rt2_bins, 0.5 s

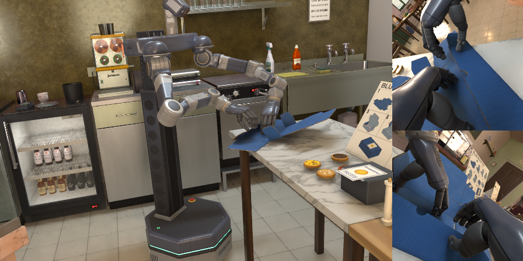R 479 -75 872, 42 -1 -91, 91 -1 42, 29, tips 16 28 123, 21 72 126, 4 73 125, -12 73 121, -28 75 109. L 524 27 836, 2 -1 -100, 3 100 -1, 90, tips 14 6 124, 21 -98 125, 4 -101 125, -12 -99 122, -28 -98 106. Base. Camera 1131 -1536 1335, -53 80 -28, 85 53 -8

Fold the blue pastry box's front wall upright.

0 128 128 128 128 128 128 154 127 117 131 128 128 128 128 128 128 128 128 128 128 128 128 128 128 128 128 128 128 55 129 126 128 128 128 128 128 130 129 128 128 128 128 128 128 128 128 128
